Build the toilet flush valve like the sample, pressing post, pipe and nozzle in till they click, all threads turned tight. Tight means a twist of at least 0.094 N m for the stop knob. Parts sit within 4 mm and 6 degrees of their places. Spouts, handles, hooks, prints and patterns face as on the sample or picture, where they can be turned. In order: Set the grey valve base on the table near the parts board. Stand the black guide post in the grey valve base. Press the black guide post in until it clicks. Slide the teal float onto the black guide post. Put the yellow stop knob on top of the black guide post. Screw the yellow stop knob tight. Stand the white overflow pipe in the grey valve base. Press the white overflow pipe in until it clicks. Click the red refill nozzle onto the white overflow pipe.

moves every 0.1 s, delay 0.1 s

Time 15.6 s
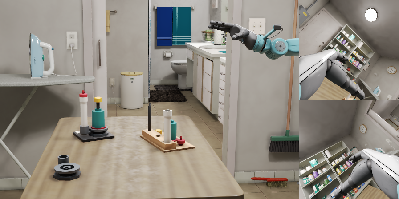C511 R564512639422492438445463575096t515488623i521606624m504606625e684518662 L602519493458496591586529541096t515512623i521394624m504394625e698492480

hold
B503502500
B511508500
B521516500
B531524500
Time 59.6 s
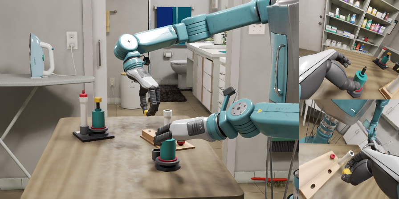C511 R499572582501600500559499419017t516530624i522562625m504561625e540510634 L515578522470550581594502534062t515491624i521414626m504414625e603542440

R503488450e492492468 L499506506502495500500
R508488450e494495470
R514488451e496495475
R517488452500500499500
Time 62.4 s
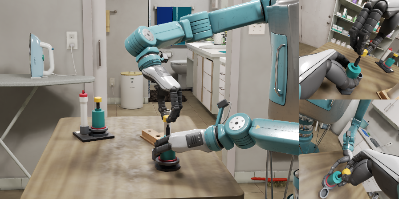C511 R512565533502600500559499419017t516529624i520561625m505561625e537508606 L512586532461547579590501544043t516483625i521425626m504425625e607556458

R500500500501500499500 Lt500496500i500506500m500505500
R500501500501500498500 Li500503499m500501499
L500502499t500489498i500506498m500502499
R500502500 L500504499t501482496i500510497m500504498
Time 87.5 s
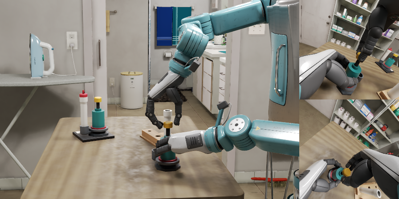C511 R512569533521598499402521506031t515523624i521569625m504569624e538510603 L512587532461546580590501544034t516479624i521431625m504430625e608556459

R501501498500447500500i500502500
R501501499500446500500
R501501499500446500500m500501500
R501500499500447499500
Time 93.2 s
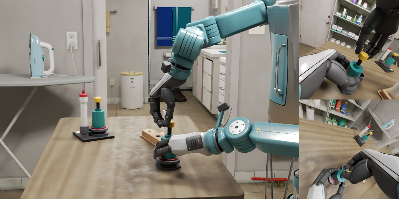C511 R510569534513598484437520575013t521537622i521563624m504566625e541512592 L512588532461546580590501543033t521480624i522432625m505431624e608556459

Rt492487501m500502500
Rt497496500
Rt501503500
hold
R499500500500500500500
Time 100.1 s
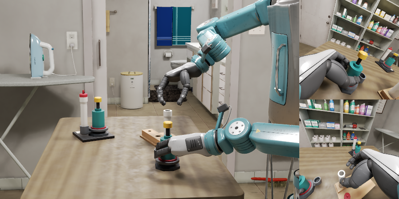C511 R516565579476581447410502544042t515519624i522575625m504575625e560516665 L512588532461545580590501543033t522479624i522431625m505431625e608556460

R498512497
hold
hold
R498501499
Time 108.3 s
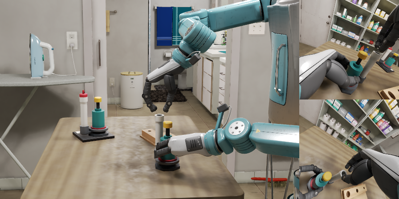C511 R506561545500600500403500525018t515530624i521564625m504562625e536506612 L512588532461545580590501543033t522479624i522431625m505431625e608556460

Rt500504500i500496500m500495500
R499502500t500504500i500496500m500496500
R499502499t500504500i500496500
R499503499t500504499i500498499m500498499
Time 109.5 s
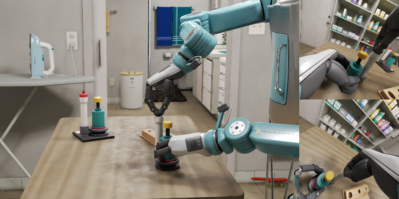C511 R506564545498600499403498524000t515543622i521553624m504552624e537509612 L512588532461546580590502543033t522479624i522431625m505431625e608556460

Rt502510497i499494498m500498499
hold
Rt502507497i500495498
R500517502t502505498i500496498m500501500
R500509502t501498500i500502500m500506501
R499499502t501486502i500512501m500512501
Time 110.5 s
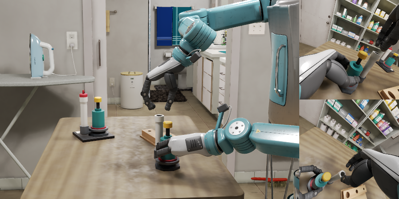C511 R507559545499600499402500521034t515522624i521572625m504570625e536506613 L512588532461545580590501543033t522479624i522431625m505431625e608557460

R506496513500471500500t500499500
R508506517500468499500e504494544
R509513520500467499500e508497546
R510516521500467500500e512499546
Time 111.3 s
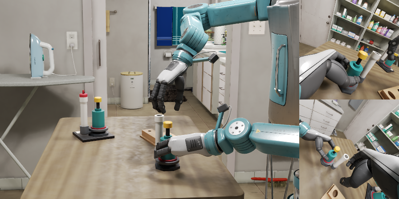C511 R515566561500600500424500435040t515519624i521574625m504574625e542502646 L512588532461545580590501543033t522479624i522431625m505431625e608557460

R511518522500466499500e509483519
R510518521500467500500
R509516519500470500500
R507514517500473500500
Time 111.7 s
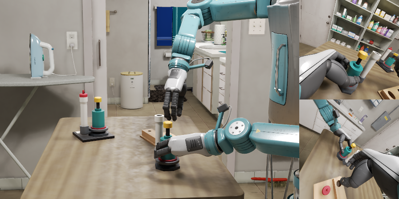C511 R520573570500600500464500407040t515519624i521574625m504574625e546496655 L512588532461545580590501543033t522479624i522431625m505431625e608556460

R506515515500473500500e505515506
R507519515500469500500e508532507
R507522513500467499500
R505522509500467500500
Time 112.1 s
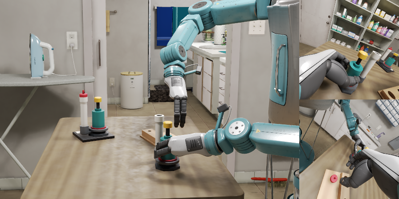C511 R523580577500600500506500400040t515519624i521574625m504574625e548500658 L512588532461546580590501543033t522479624i522431625m505431625e608557460

R503521505500472500500
R501517502500479500500
R500511500500487500500
R500505500
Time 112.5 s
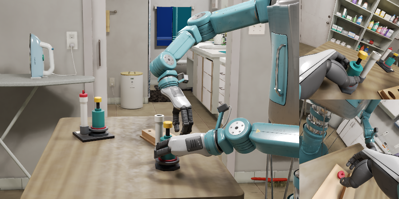C511 R524588579501600500541500409040t515519624i521574625m504574625e548510653 L512588532461545580590501543033t522479624i522431625m505431625e608557460

hold
hold
hold
R499507500t500505500i500496500m500495500
R500514501
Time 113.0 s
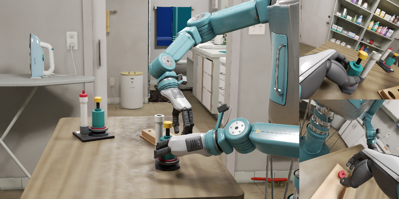C511 R525588579500600500544500410040t515519624i521574625m504574625e547511652 L512588532461545580590501543033t522479624i522431625m505431625e608557460

R501516500500499500500t500505500i500496500m500495500
R500513500t500504500i500496500m500495500e499504496
R499508500t500504500m500495500
Rt500504500i500496500m500495500
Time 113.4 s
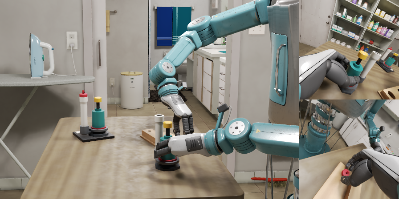C511 R525594579500600500544500410030t515525624i521570625m504569625e548514650 L512588532461545580590501543033t522479624i522431625m505431625e608557460

Rt500504500i500497500m500495500
Rt500504500i500496500m500495500
Rt500499500m500501500
R499500500i500496501
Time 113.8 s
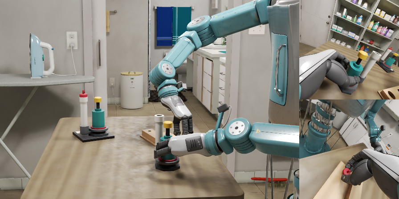C511 R525595579500600500544500410021t516528625i521565625m504563626e547514650 L512588532461545580590501543033t522479624i522431625m505431625e608557460

R499495500t500506499i499499500m500497499
R499490500t501516496i499494498m500493498
R500488500t501516496
R500489500t501516495i500492497
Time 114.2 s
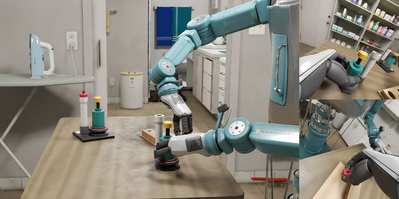C511 R525593579500600500544500410020t516528625i521564626m504563625e547512651 L512588532461545580590501543033t522479624i522431625m505431625e608557460

R499493500t501516495i500491497m501493498
R499498500500500500500
Rt500515495m501493497
hold
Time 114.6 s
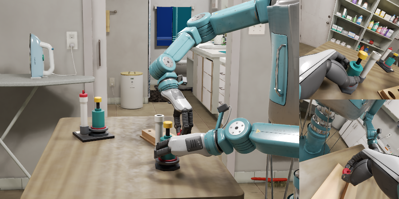C511 R525589579500600500544500410018t516531624i521564625m504563626e547511652 L512588532461545580590501543033t522479624i522431625m505431625e608557460

R499499499
R498492497
R496483492
R490474483499500500500
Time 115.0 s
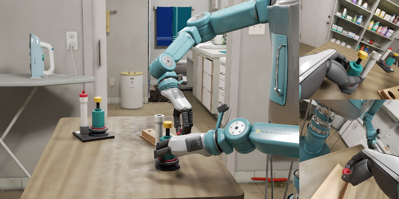C511 R525588579500600500544500410018t516530624i522563625m504563625e547510652 L512588532461545580590501543033t522479624i522431625m505431625e608557460

R486468474e488484484
R483466469499500500500e485483478
R482466467499500500500e486484475
R481466466498500501500e487486474
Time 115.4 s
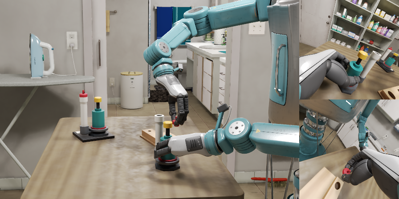C511 R520577571500600499544499410018t516530624i522563625m504563625e542504646 L512588532461545580590501543033t522479624i522431625m505431625e608557460

R481465466e488485472
R481466466e489486469
R481470467499500500500e491488467
R485488473498500500500
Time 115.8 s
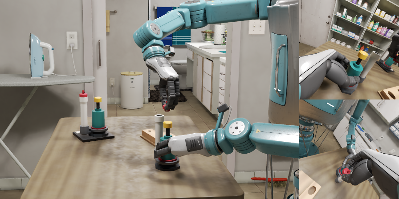C511 R511560555499600497544498410018t516530624i522563625m504563625e537498633 L512588532461545580590501543033t522479624i522431625m505431625e608557460

R489507481498500501500
R494515490t501517495i499489497m500492497
R497511496t500515496i499491497
R499506500
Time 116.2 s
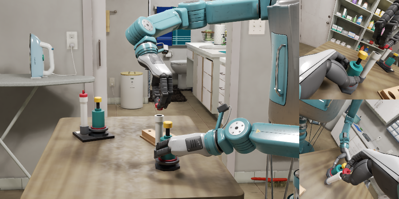C511 R507559546499600495544496410018t516530624i522563625m504563625e535499624 L512588532461545580590501543033t522479624i522431625m505431625e608557460

Rm500493497
hold
hold
R499501500498500500500
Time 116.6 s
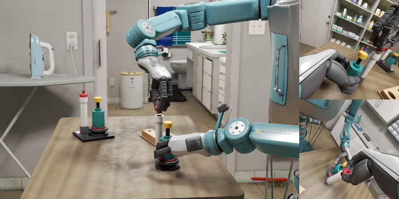C511 R507560546498600495544496410018t516530624i521563625m504562625e535500624 L512588532461545580590501543033t522479624i522431625m505431625e608557460

R499502501497500500500
R500503501
R500504500499500500500
R499505500
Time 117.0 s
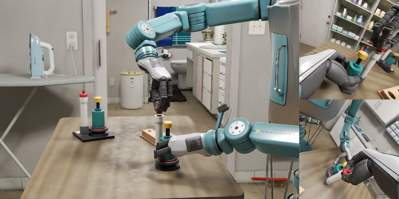C511 R507561546498600492544494411018t516530624i521563625m503562625e536501625 L512588532461545580590501543033t522479624i522431625m505431625e608557460

R499505500
R499505500
R499506499
R499508500
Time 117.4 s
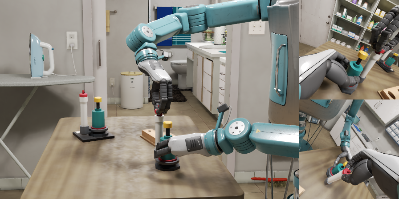C511 R507563546498600492544494411018t516530624i521563625m503562625e536502625 L512588532461545580590501543033t522479624i522431625m505431625e608557460

R500509500t500519494i499491497
R500509500t501521493i499489496m501493497
Rt501523492i499488496m501492497
R499507500
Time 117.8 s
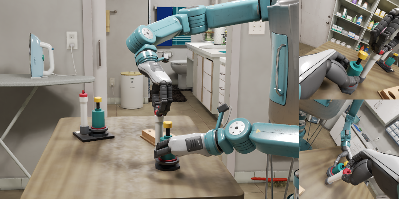C511 R507564546498600491544493410017t515530624i521562624m504561625e536503625 L512588532461546580590502543033t522479624i522431625m505431625e608557460

hold
Rt502527490i500486495m501491497
R500511500t502529488i499484494m501490496
R500515500t502530488i499483494m501489496
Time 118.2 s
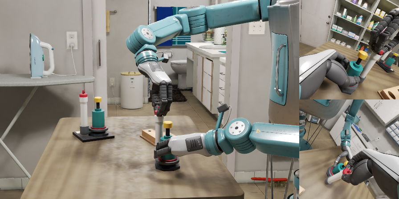C511 R507564546498600491544493411017t516530624i521562624m504562625e536503625 L512588532461545580590502543033t522479624i522431625m505431625e608557460

R500517499
R500517500t503530488
hold
hold
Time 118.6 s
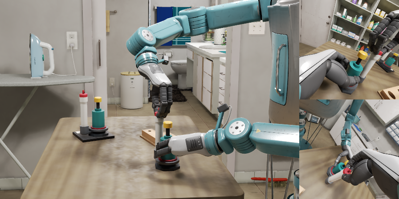C511 R507565546497600491544493410017t516531624i521563625m504562625e536504624 L512588532461546580590502543033t522479624i522431625m505431625e608557460

R500508500t502523492i499487496m500492497e500499499 L500504499t496482496i499512497m500505499
R500500500t500508498i500496499m500497499 L499499499t499494499i500504499m500502499
R500499500t500499500i500501500m501500500 L499499500t500501500i500499500m500499500
Rt500499500m501501500 L500499500t500501500
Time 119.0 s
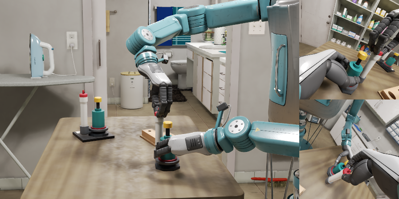C511 R507565546498600492544494410018t516530624i522564625m504563625e536503625 L512588532461547579590501544035t522480624i522431625m505430625e608556459

Rt500498500i500501500m500501500 Lt500501500i500498500m500498500
R500499500t500498500i500502500m500502500 L501499499t500502500i500498500m500498500
R500493500t500495500i500506500m500507500 L503497495t499505500i500493500m500494500
R502485502t500489500i500513500m500513499 L505493489t496510500i500488500m500488500e502492486
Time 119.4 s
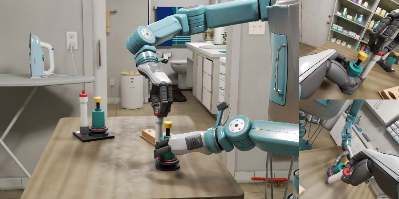C511 R507564546498600492544494411024t516527624i522566625m504565626e536503625 L512587532461547579590501544040t522483624i522428625m505428625e608556459

R509477507502500500500t500488500i500513500m500513500 L509488481t495509500i500488500m500488500
R516472512504501499500i500508500 L512484475t495505500
R525476516504501499500e503476524 L513481473i499497500
R529484518504500498500 L512480475
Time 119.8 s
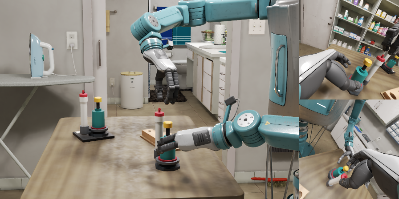C511 R512554550498600496543497410049t516516624i522579625m504579625e536497630 L516581523461547579590501544061t517492625i522415625m505415625e610551450

R524491515503500498500 L509485481t499500500
R516496510502500499500 L506491487
R509499505 L503496494
R503500502501500499500
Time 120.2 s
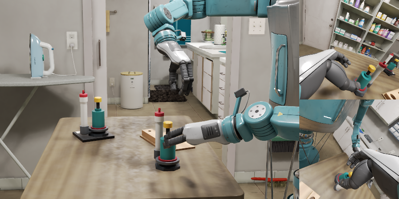C511 R521550555499600499543500410050t516515624i522579625m504579625e538490639 L520575515461547579590501544062t516492624i521415625m505415625e614542442

Lm499500500
R499501500
hold
hold
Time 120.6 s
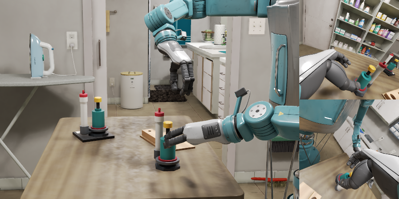C511 R521550556500600500543500410050t516515624i522579625m504579625e538490639 L520575515461547579590501544062t516492624i521415625m504415625e615542442

hold
hold
hold
hold
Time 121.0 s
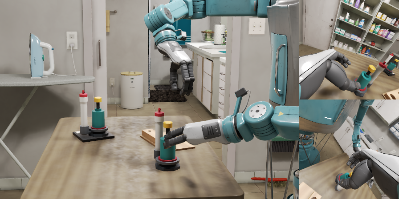C511 R521550556500600500543500410050t516515624i522579625m504579625e538490639 L520575516461547579590501544062t516492624i521415625m504415625e615542442

hold
hold
hold
hold
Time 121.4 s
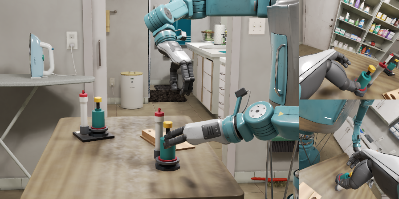C511 R521550556500600500543500410050t516515624i522579625m504579625e538490639 L520575516461547579590501544062t516492624i521415625m504415625e615542442

done
